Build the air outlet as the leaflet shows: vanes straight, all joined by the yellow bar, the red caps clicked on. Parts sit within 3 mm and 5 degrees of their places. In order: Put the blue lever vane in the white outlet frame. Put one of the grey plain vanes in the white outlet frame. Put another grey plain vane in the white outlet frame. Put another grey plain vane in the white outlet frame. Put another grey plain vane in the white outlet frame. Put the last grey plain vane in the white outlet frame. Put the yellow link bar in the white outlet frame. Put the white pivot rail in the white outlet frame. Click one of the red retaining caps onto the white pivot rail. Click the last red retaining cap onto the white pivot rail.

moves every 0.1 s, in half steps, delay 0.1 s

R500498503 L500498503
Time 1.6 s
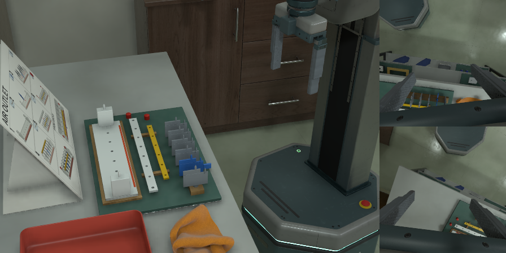C535 R499659659500600500551500414128e483588742 L560672550500600500551500414128e643582544

B502502500
B506508500
B512516500
B518524500
B523532501
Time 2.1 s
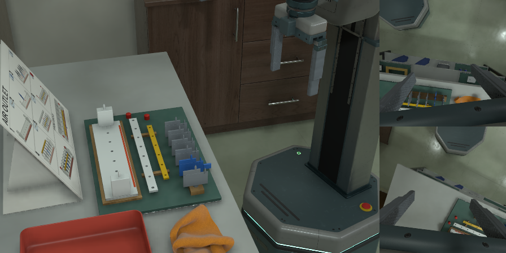C535 R498658654500600500551500414128e483588738 L559672545500600500551500414128e642582540

B528538501
B532544500
R504498501 L504498501 B536548500
B538552501
B540554501
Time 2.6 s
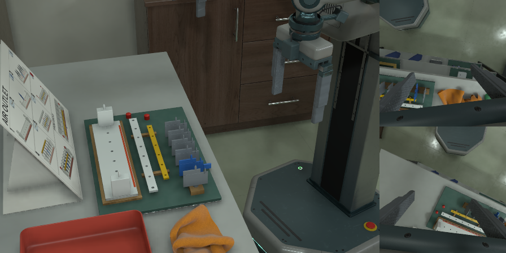C535 R496659625500600500551500414128e480588712 L557672516500600500552500414128e640582514

B541556500
B541556501
B540554501
B539552501
B536548500
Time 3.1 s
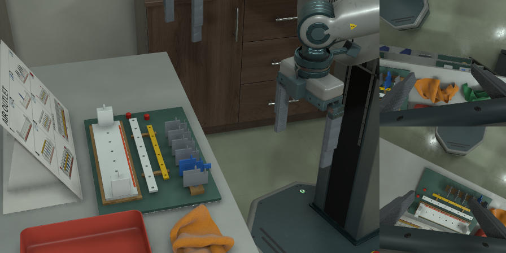C535 R493659587500600500552500414128e476588675 L554672479500600500552500414128e637582477

B532544500
B528538501
B523532501
B518524500
B512516500
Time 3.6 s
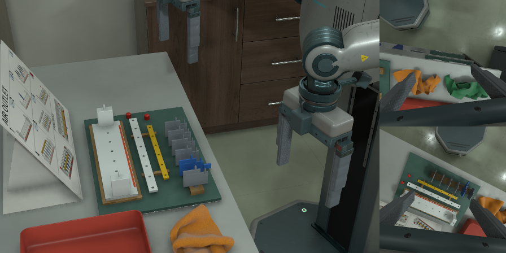C535 R490659561500600501552500414128e474588647 L552672453500600500552500415128e635582449

B507508500
hold
hold
hold
hold
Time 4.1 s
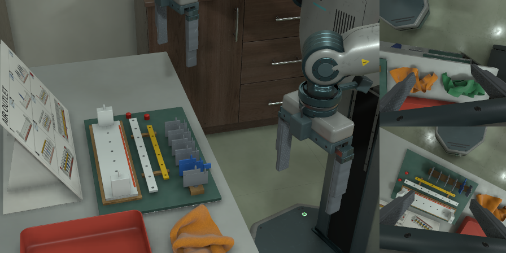C535 R490659558500600500552500414128e473588642 L551672450500600500552500414128e634582444

hold
hold
hold
hold
R503514492500502500460
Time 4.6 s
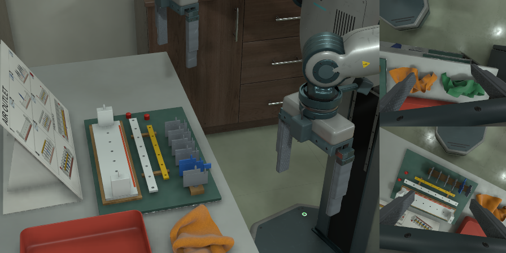C535 R490659558500600500552500414128e473588641 L551672449500600500552500415128e634582444

R504532478500506500460
R507560455500512500460
R508578441500516500460
R512596433500518500460e488538417
R512602433499518502465e491542414
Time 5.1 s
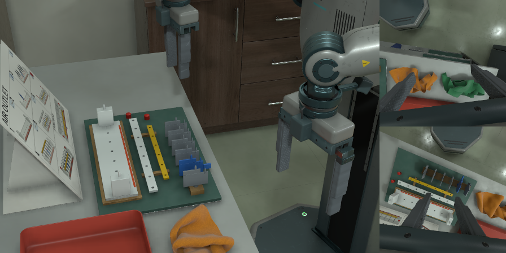C535 R491669550500600501546501411046e471591634 L551672449500600500552500415128e634582444

R512606436497518500500e491546420
R511608440497520500500
R509614446497520500500
R508616451497520500500
R507618462497518500500
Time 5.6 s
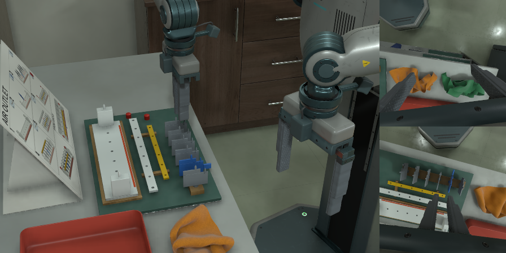C535 R493692536500600501533501405020e470601616 L552672449500600500552500415128e634582444

R504614472497516500500e495566451 L500498503
R503598487
R501574496
R503542500499502502500
hold
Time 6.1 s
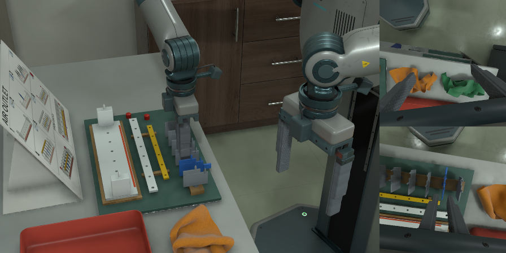C535 R493714531500600500524500403020e469614607 L551672449500600500552500415128e634582444

hold
R500498503
hold
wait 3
R502496504
hold
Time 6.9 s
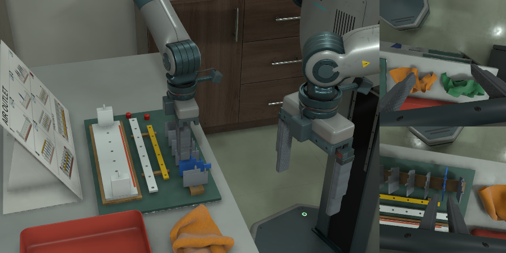C535 R494715531500600500524500403020e468615606 L551672449500600500552500415128e634582444

hold
hold
R500518503
R500536503
R502552504
R502552504
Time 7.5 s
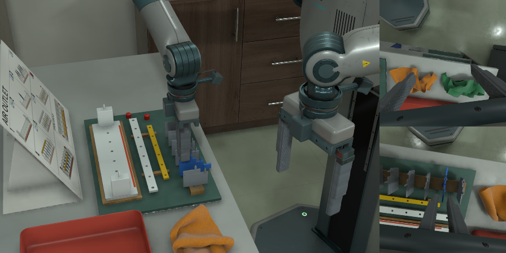C535 R494717532500600500524500403020e468617606 L552672449500600500552500415128e634582444

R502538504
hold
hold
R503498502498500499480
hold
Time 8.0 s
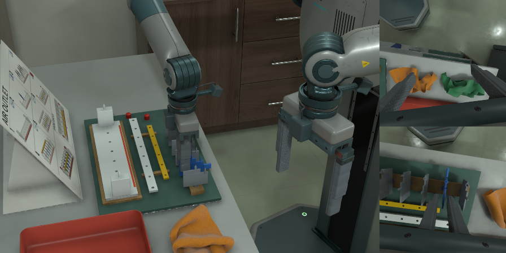C535 R494725532500600500524500403020e468622605 L551672449500600500552500415128e634582444

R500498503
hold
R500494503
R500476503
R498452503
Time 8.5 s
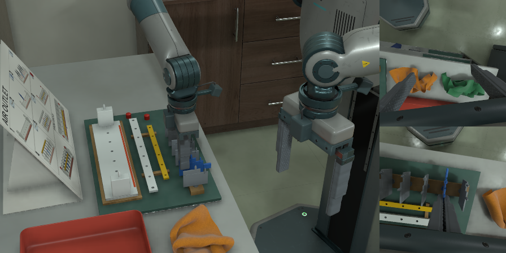C535 R494725532501600500524500403002e468622605 L551672449500600500552500415128e634582444

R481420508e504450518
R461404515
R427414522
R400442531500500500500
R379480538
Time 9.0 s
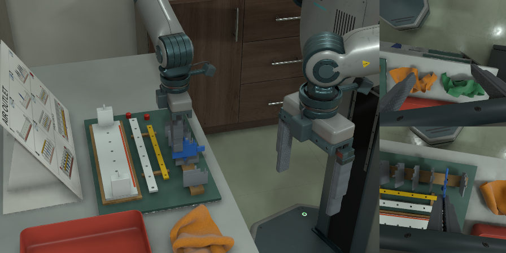C535 R488710533500600499524499403003e468613611 L552672449500600500552500415128e634582444

R371508539
R368528539
R371538539500500503500
R374544539e490540520
R381546536
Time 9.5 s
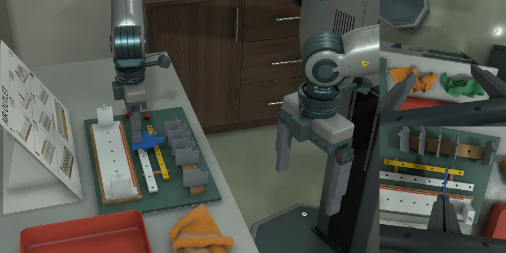C535 R461711540501600500524499403002e464618622 L551672449500600500552500415128e634582444

R407546529
R437540519
R469528511
hold
hold
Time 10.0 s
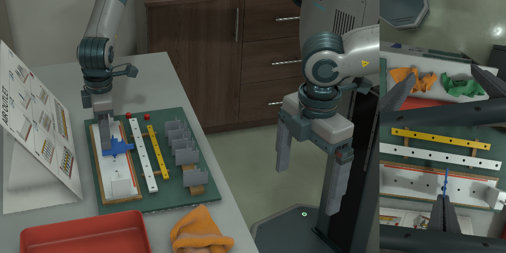C535 R443720546501600500524500403002e463625625 L551672449500600500552500415128e634582444

hold
hold
hold
R502506501
R503512500
R503518500
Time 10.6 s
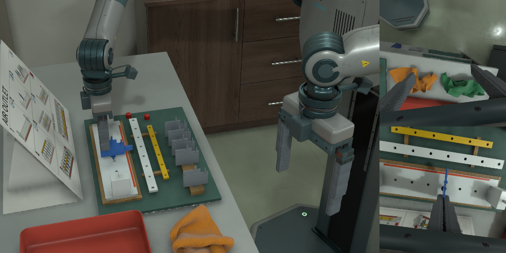C535 R443721546500600500524500403002e463625625 L551672449500600500552500415128e634582444

R502518501500500500518
R502514501
R500510503
hold
hold
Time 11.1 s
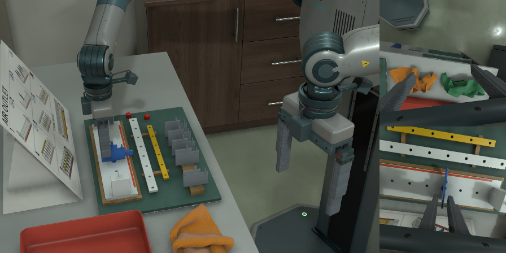C535 R443724546500600500524500403020e463628624 L551672449500600500552500415128e634582444

hold
hold
R503498502
hold
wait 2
R500478503
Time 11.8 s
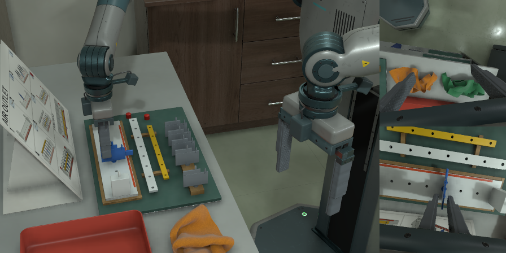C535 R443725546500600500524500403020e463628624 L551672449500600500552500415128e634582444

R502456501
R504422501
R511398499
R523382493e510434503
R538384487e512436494
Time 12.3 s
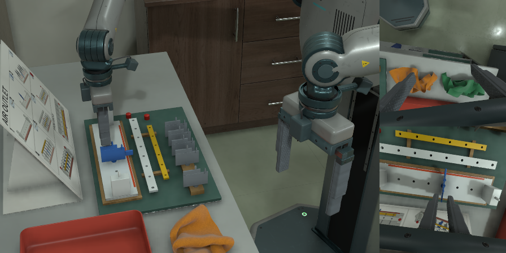C535 R444712545500600500524500403020e463622625 L551672449500600500552500415128e634582444

R560412475e514446483
R580448466e512464471
R596490458e510482457
R607518454e509496449
R611534452e510506442
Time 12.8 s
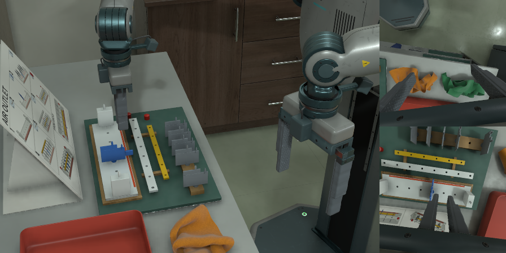C535 R458699539500600500524500403020e466611622 L551672449500600500552500415128e634582444

R614540452e512510436
R614540452
R614540452
R612540453
R606542455
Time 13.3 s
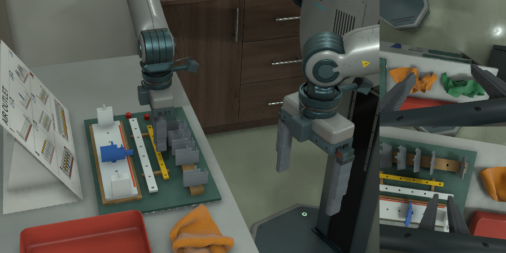C535 R482707528500600500524500403020e468612609 L551672449500600500552500415128e634582444

R585540465
R560536475
R534524489
hold
hold
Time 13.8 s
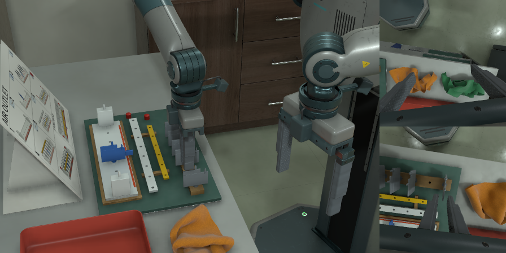C535 R496715521500600500524500403020e472616597 L551672449500600500552500415128e634582444

hold
hold
R502516501
R500536500
R502550501e501530486
R500550500
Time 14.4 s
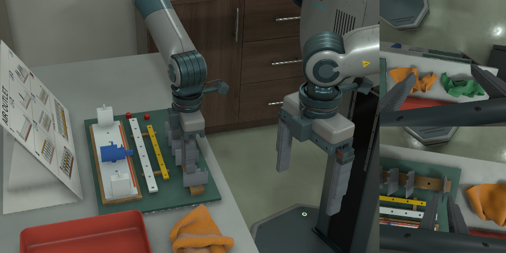C535 R497718521500600500524500403020e472618596 L552672449500600500552500415128e634582444

R502534501
hold
R500504503
R500500503500498500480
hold
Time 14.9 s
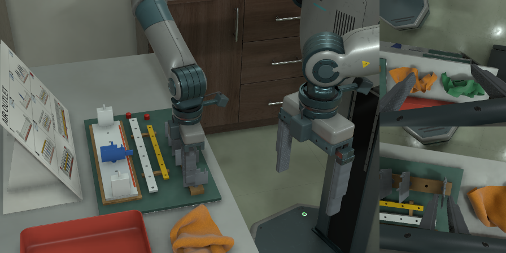C535 R497725521500600500524500403020e472622594 L551672449500600500552500415128e634582444

R500498503
hold
R500494503
R500478503
R498456503
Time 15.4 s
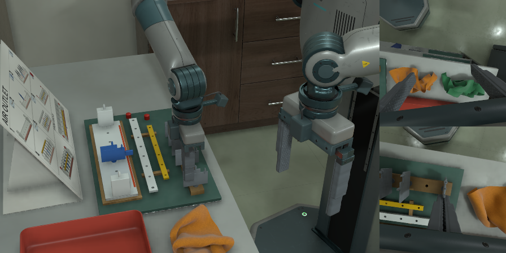C535 R497724521500600500525500403002e472622594 L551672449500600500552500415128e634582444

R485428503
R468414505
R437428506
R409460510
R387492511e485512532
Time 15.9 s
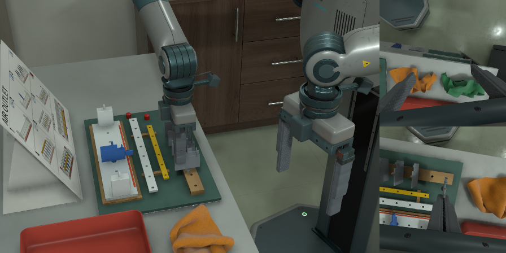C535 R490711521500600500525500403002e471615599 L552672449500600500552500415128e634582444

R373512513
R372522512499502502500
R372526512
R375528511
R383530510
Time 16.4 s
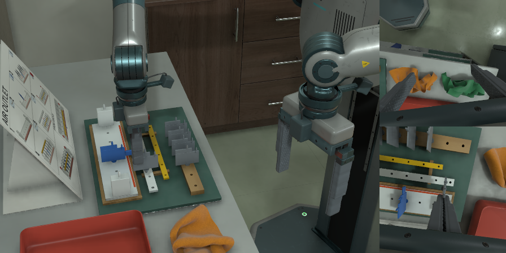C535 R463714523501600500524500403002e468620604 L551672449500600500552500415128e634582444

R411532510
R444532507
R474522505
hold
hold
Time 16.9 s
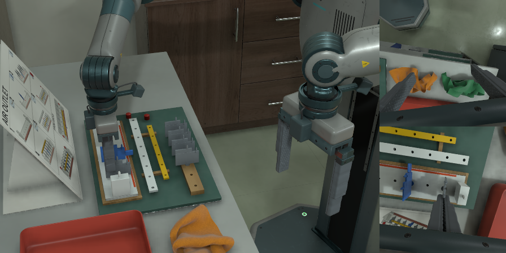C535 R448720524500600500524500403002e467628604 L551672449500600500552500415128e634582444

R500498503
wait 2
R500506503
R500514503
R500518503
R500520503500500500518
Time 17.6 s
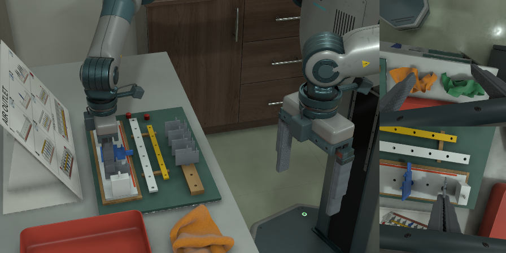C535 R448721524500600500524500403002e467629604 L551672449500600500552500415128e634582444

R500514503
R502510501
hold
hold
R502498504
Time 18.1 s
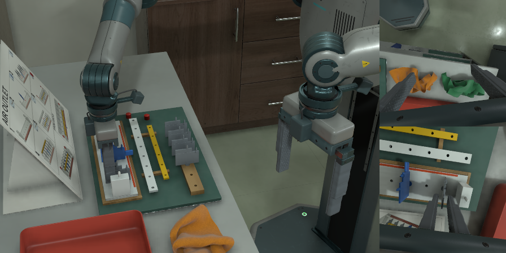C535 R448725524500600500524500403020e467631603 L551672449500600500552500415128e634582444

hold
hold
R500498503
R500488503
R500468503
R506436505e502462504
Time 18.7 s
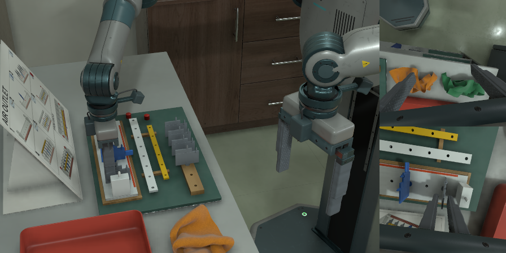C535 R448724524500600500524500403020e467631604 L551672449500600500552500415128e634582444

R514406508e503440512
R531396516
R553410526
R579444536
R600484545
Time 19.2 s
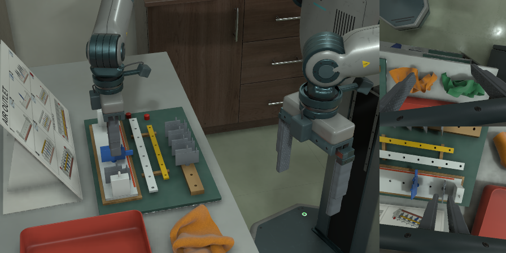C535 R454706527500600500524500403020e467619608 L552672449500600500552500415128e634582444

R613512550
R621526553e495490529
R621530553e497490523
R621532553e498494516
R604534548e498502506
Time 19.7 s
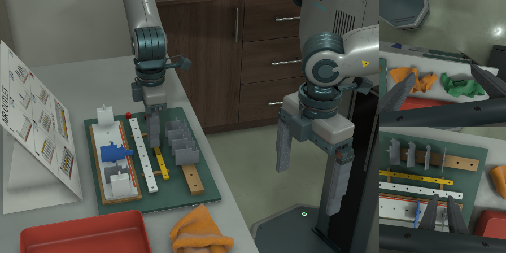C535 R478709536499600500524500403020e466613616 L551672449500600500552500415128e634582444

R580534537
R552528525
R527518514
hold
hold
